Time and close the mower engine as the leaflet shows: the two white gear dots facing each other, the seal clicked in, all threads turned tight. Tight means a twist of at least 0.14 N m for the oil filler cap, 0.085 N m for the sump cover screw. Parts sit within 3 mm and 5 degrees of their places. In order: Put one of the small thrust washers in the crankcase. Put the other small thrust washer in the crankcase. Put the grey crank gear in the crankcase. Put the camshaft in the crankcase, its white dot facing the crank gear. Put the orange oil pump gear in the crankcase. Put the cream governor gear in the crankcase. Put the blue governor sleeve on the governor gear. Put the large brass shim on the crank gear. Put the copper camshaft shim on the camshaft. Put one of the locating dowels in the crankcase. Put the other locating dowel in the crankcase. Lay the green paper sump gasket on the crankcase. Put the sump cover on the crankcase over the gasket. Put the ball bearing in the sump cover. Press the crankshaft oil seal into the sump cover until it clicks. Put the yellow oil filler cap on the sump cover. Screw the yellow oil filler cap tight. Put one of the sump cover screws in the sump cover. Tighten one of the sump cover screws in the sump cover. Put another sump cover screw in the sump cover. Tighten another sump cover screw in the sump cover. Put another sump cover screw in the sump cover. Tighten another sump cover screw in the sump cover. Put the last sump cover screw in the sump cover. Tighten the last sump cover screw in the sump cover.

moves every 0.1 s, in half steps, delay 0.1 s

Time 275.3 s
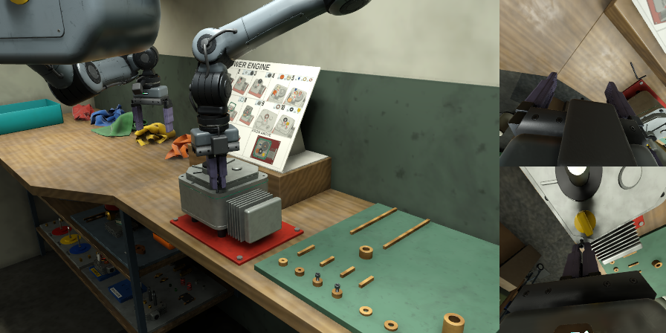C520 R481593470500600500594500534009e545490460 L426584568500600500594500465094e402534495

R501516502
hold
R500502500
hold
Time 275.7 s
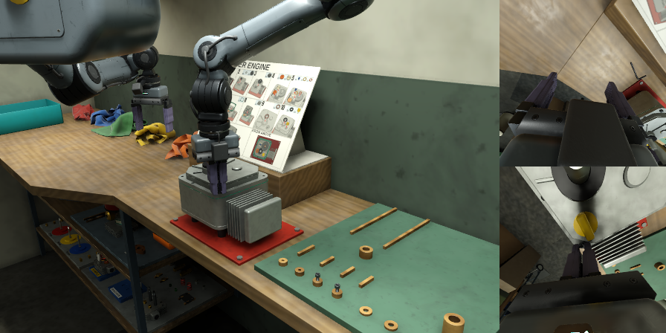C520 R481595470500600500594500534009e545492460 L426584568500600500594500465094e402534495

hold
R497500499500540500500
R493500500500580500500
R491500501500592500500
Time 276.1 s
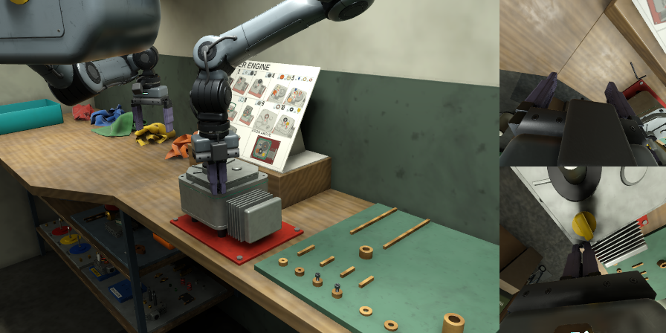C520 R480595470500600500599500514009e545494459 L426584568500600500594500465094e402534495

R491500501500594500500e496516498
R492500503500594500500e496514498
R493500504500588500500e498516497
R495500503500554500500
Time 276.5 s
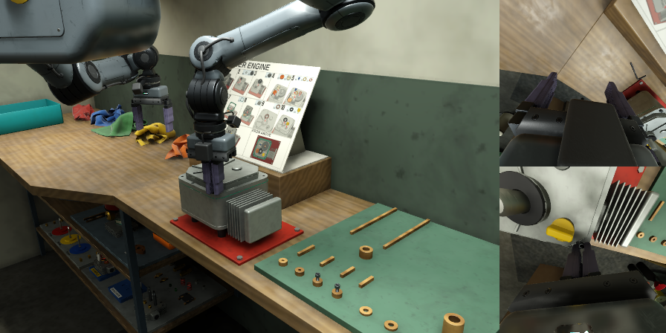C520 R478595470500600500584500446009e544498459 L426584568500600500594500465094e401533495

R498500501500518500500
hold
hold
R500500500498500501504
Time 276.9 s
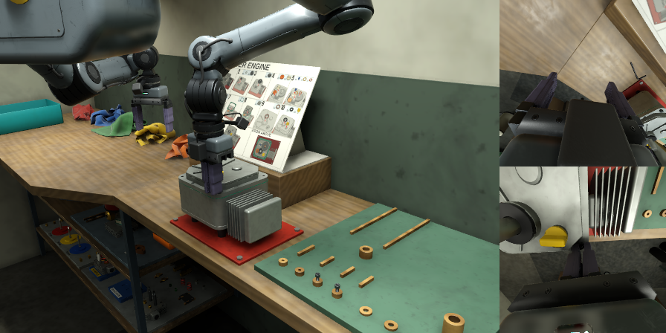C520 R478595471501600500575500433009e544498458 L426584568500600500594500465094e402534495

hold
R500500500500494500500
R503502498502460499500
R506502498500424500500
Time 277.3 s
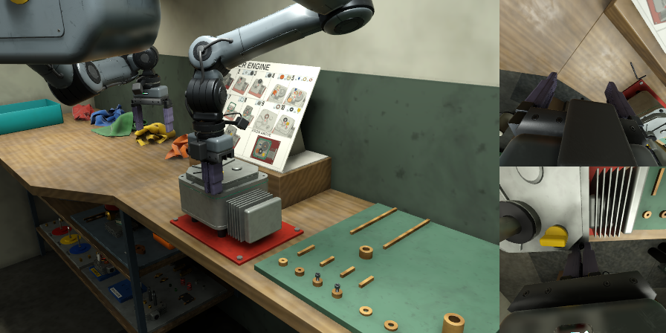C520 R478596470501600500582500443013e544498459 L426584568500600500594500465094e402534495

R508502497500400500500
R509502499500388500500e501474509
R510502501500384500500e499470510
R509500503500390500494e498474508
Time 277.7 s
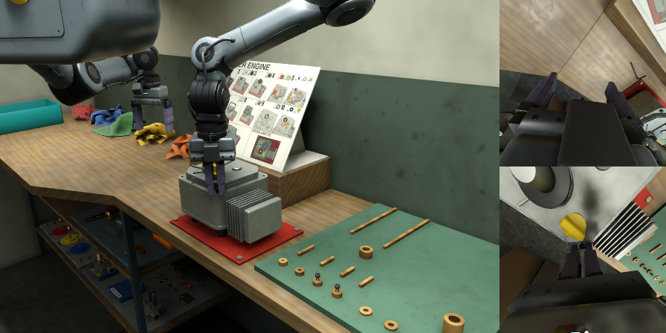C520 R480596470500600500598500521013e545493460 L426584568500600500594500465094e402534495

R508500502500424500500e501482504
R503500501500466500500
R497500499500522500500
R493500497501570502500
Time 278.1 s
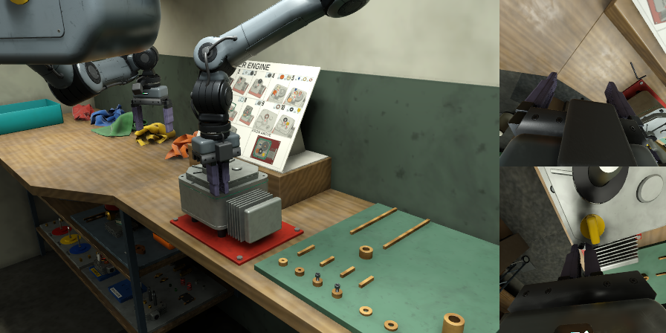C520 R481596471500600500589500545013e544491461 L426584568500600500594500465094e402534495

R493500497500600500500
R492500498498612501500
R491500504500616500500e498522494
R492500506500610500504e495520496
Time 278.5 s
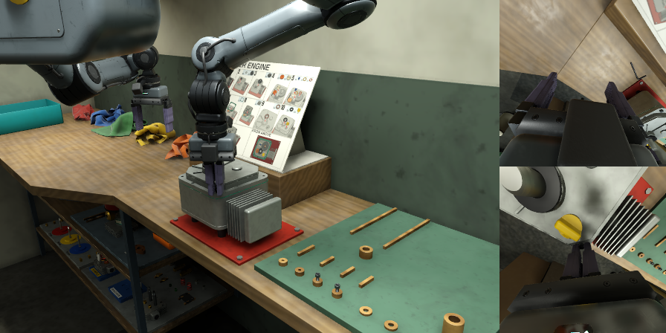C520 R479596470500600500594500467009e545496459 L426584568500600500594500465094e402533495

R495500503500578500500e498514497
R499500503500534500500
R503500501500478500500
R506500498500430500500
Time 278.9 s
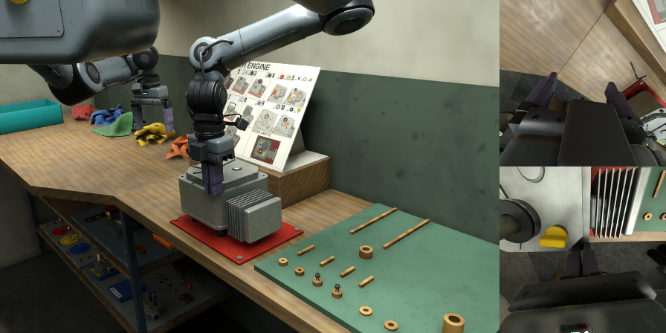C520 R479596471500600500582500443013e545498458 L426584568500600500594500465094e402534495

R508500497500400500500
R508500497500386500500e501474509
R509500499500384500500e499470510
R508500502500390500494e501472509
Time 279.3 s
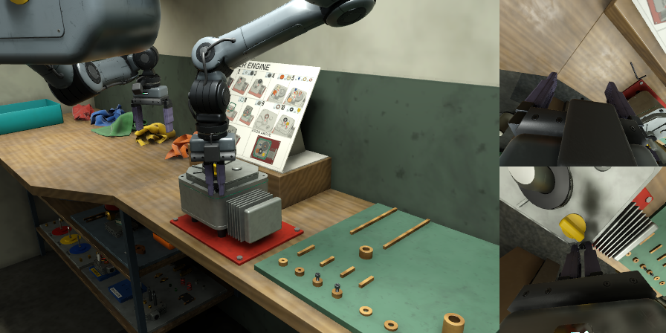C520 R480596470500600500598500520013e545493460 L426584568500600500594500465094e402533495

R507500503500422500500
R503500501500466500500
R497500499500522500500
R494500499500570500500
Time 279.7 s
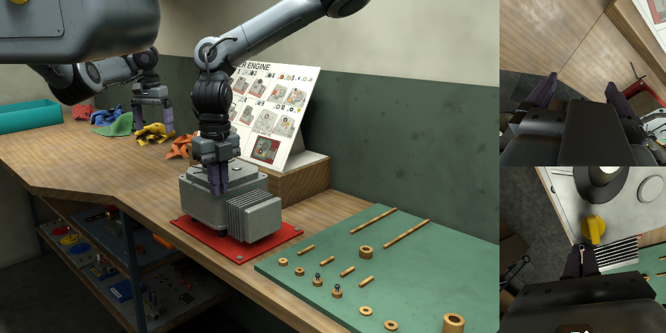C520 R481596470500600500589500545009e545491461 L426584568500600500594500465094e402534495

R492500498500600500500
R491500501500612500497e502524492
R489500502501616502500e500520493
R491500504500610500504
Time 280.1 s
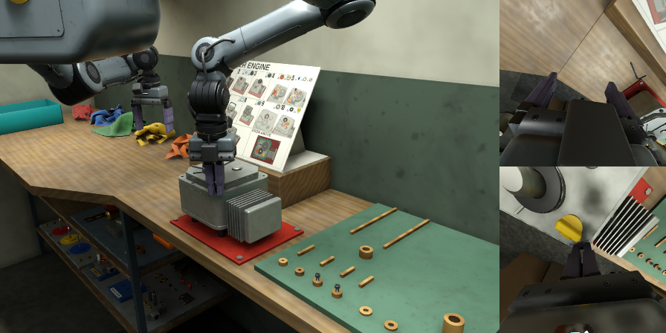C520 R479596470500600500594500467008e545496459 L426584568500600500594500465094e401533495

R495500503500578500500
R497500502500534500500
R502500499500478500500
R506500498500430500500
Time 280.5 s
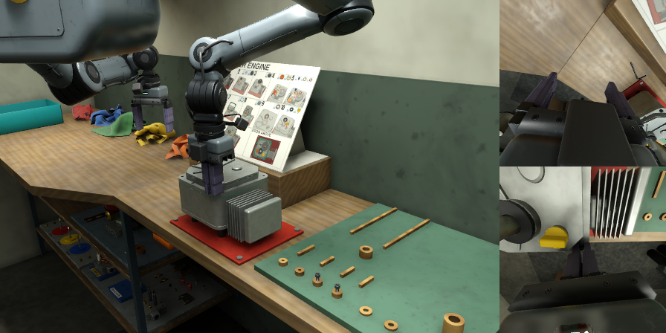C520 R478596471500600500582500443013e544498458 L426584568500600500594500465094e401533495

R509500496500400500500
R509500499500386500500e504470509
R509500499500384500500
R508498502500390500494
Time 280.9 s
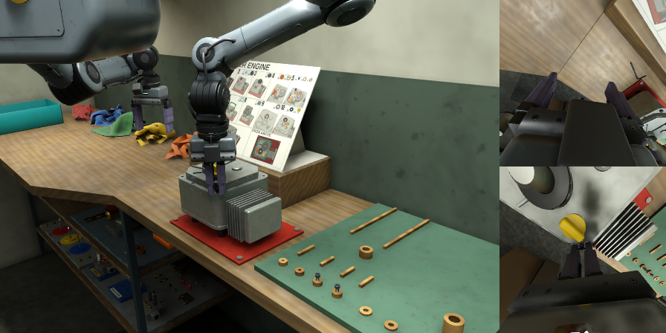C520 R480596470500600500598500520013e545493460 L426584568500600500594500465094e401533495

R506500501500422500500
R503500501500466500500
R499500498500522500500
R494500499500570500500
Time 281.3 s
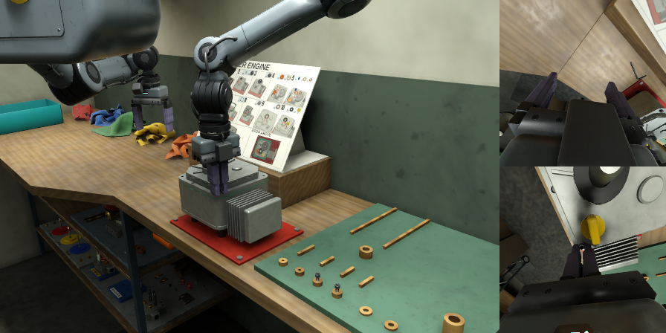C520 R481596470500600500589500546009e545491460 L426584568500600500594500465094e401533495

R492500498498600501497e503518493
R490500499501614502497
R491500501500616500497
R491500504500610500504
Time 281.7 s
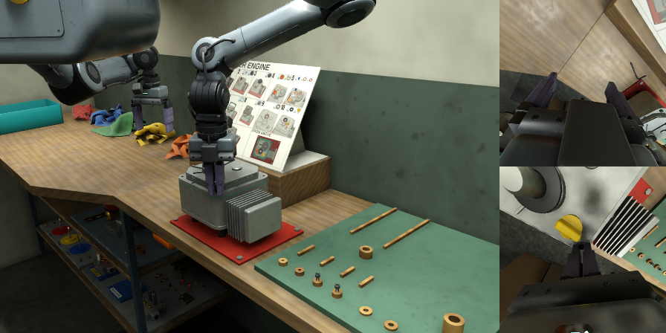C520 R479596470500600500594500467009e545497459 L426584568500600500594500465094e402533495

R495500503500578500500
R497500502500542500500
R498500501500516500500
hold
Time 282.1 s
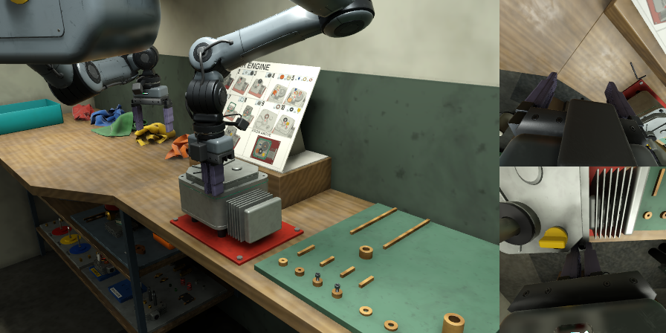C520 R478596471501600500574500433013e544499458 L426584568500600500594500465094e402533495

hold
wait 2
R503500498500462500500e502488503
R508500497500422500500
R508500497500398500500
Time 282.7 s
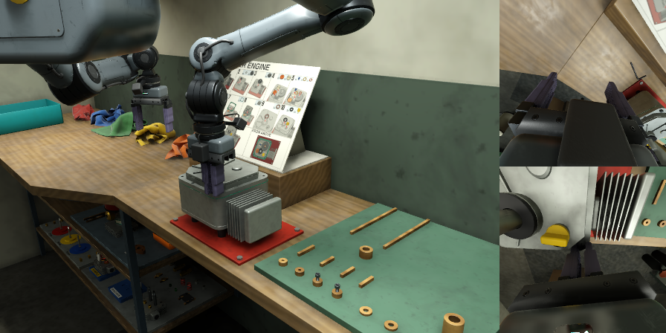C520 R479596471500600500590500457013e545497458 L426584568500600500594500465094e401533495

R509498499500388500500e503472508
R509500499500384500500e504468509
R509500503500390500494
R506500501498422501500
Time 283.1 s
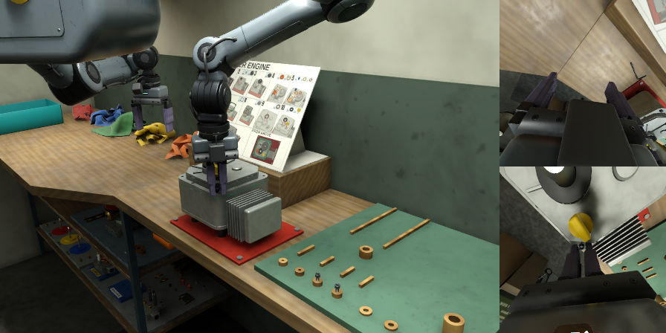C520 R481596471500600500592500540013e545492460 L426584568500600500594500465094e402534495

R503500501498466501500
R500500500500524500500
R494500499500570500500
R493500500500598500500
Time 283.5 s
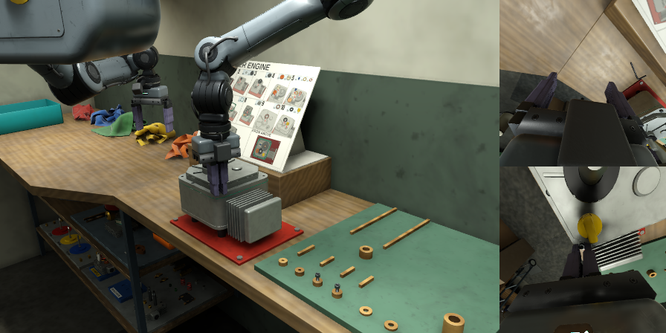C520 R481596470500600500595500530009e545493460 L426584568500600500594500465094e402534495

R491500501500612500500e500522493
R491500504500618500497e497520495
R492500506500612500503
R496500505500578500500
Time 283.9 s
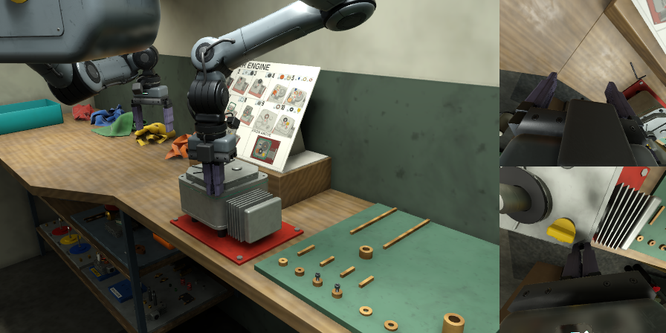C520 R479596470500600500585500448009e545498458 L426584568500600500594500465094e401533495

R499500503500534500500
R503500501500476500500
R504500495500428500500
R507500496500400500500
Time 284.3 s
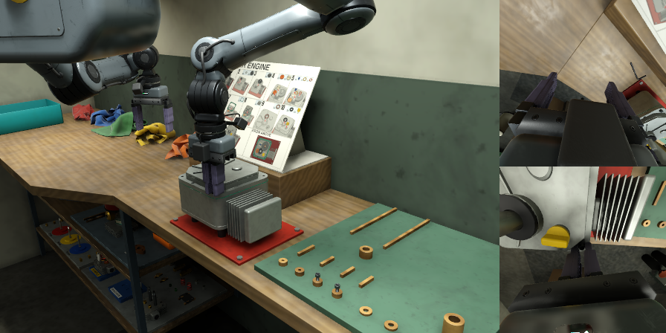C520 R479596471500600500590500457012e545497458 L426584568500600500594500465094e401533495

R509498499500388500500e501474509
R510498501501384502500e499468510
R508500502501390502495e499468510
R506500501500422500500
